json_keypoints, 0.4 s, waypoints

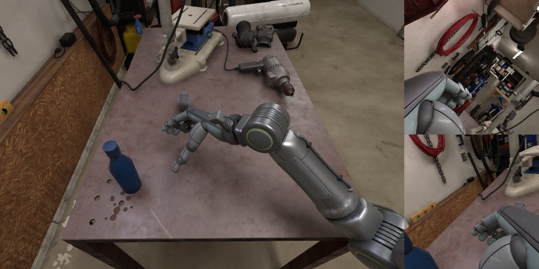R 636 -237 139, 37 66 -66, 88 -48 0, 111, tips 18 -9 148, 25 120 149, 5 120 149, -15 120 145, -33 120 124. L 708 102 382, 2 -100 -8, -98 -1 -18, 114, tips 18 13 147, 25 -124 148, 5 -124 149, -15 -125 145, -33 -123 122. Camera 340 -59 569, 47 -45 -76, -71 -70 -2
{"right": {"points": [591.7, -316.3, 217.9, 578.1, -205.7, 138.7, 693.0, -269.1, 139.0], "thumb": [17.9, -8.9, 148.0], "index": [25.0, 120.1, 149.0], "middle": [4.8, 120.2, 149.3], "ring": [-15.3, 119.8, 145.1], "little": [-33.4, 119.6, 124.2]}, "left": {"points": [705.0, 221.8, 392.1, 641.7, 101.8, 369.9, 773.7, 102.7, 394.1], "thumb": [17.9, 12.6, 147.0], "index": [25.1, -124.1, 148.4], "middle": [4.7, -124.5, 149.1], "ring": [-14.9, -125.3, 144.7], "little": [-33.4, -123.0, 122.4]}}

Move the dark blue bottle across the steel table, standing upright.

{"done": true}
